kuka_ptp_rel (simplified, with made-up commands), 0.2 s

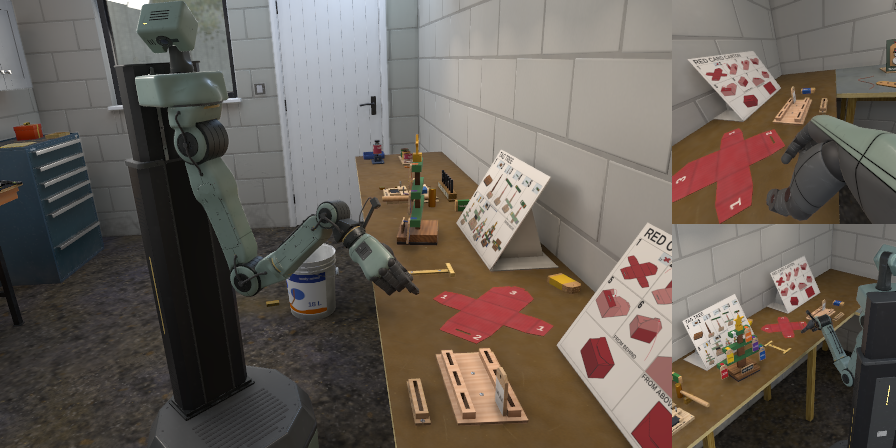R joints -25 10 124 -16 -82 74, 627 221 68, 42 56 -72, 78 -63 -3, 28, tips 19 24 149, 20 88 150, 7 52 90, -13 48 80. Torso joints 476. Base. Camera 1334 -640 601, -71 63 -32, 68 73 -6

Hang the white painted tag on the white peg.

PTP_REL {A1 5.77, A2 3.15, A3 -4.47, A4 4.58, A5 2.17, A6 -4.26}
GRIP(27.7)
